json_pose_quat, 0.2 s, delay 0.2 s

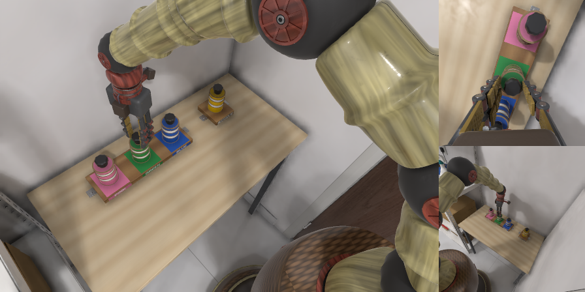R 603 319 131, -1 0 -100, 72 70 -1, 42. Base. Camera 113 351 793, 48 -30 -82, -37 -92 12
{"arm": {"position": [0.603, 0.319, 0.131], "rotation": [0.005, -0.390, -0.921, 0.002], "gripper": 0.042}, "base": [0.000, 0.000, 0.000]}

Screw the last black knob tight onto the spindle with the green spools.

{"arm": {"position": [0.603, 0.320, 0.131], "rotation": [0.003, 0.010, -1.000, 0.001]}}
